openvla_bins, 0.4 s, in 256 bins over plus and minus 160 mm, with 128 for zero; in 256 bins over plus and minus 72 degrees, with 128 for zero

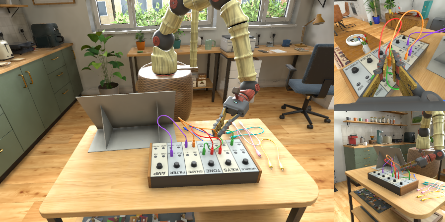R 207 83 761, -62 68 -39, -72 -31 62, 10. Base. Camera 576, -4 -88 -48

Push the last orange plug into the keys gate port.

127 139 132 128 128 128 14 128 128 128
